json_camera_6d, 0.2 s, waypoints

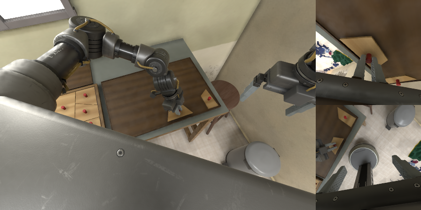R 295 -3 385, 0 46 89, 93 33 -17, 110. L 102 28 694, 37 57 73, 44 -80 41, 15. Base. Camera 667, 0 -46 -89
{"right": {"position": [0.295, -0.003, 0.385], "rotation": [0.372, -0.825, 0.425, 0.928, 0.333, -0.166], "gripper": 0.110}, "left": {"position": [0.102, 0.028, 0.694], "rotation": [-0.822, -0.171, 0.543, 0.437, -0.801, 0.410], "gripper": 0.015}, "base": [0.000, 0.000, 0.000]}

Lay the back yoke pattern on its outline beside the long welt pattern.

{"right": {"position": [0.295, -0.004, 0.385], "rotation": [0.372, -0.825, 0.425, 0.928, 0.333, -0.166], "gripper": 0.110}, "left": {"position": [0.088, 0.013, 0.667], "rotation": [-0.823, -0.166, 0.544, 0.436, -0.799, 0.415], "gripper": 0.009}, "base": [0.000, 0.000, 0.000]}
